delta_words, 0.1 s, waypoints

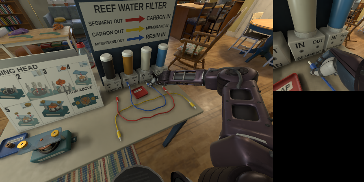R 98 483 526, -53 84 12, 41 13 91, 8, tips 18 23 107, 18 47 105, 3 40 99, -8 32 49, -17 32 46. Base. Camera 499, 0 72 69, 100 0 0

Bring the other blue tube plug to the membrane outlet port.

R right 32 up 28 away 9 tipaway 0 close 8t497521494i499495499m500498498r500500500l500501501 B500500500
